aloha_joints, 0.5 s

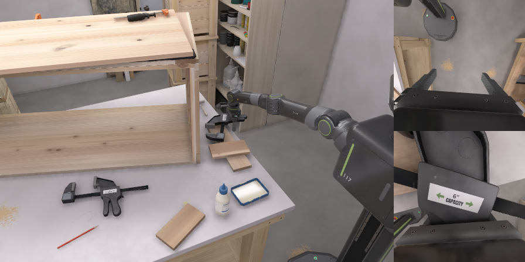R joints 1 73 20 -96 74 -58, 187 -841 905, 1 0 -100, -19 -98 0, 76. L joints 12 146 130 145 -69 25, 310 320 1285, 0 0 -100, 0 100 0, 110. Torso joints 792. Camera 928 413 1998, -30 -73 -62, -92 39 -2
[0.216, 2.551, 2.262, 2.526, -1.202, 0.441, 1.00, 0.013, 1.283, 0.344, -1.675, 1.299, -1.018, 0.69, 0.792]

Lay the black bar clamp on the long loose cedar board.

[0.215, 2.551, 2.261, 2.525, -1.202, 0.440, 1.00, 0.032, 1.277, 0.326, -1.696, 1.302, -1.023, 0.61, 0.793]
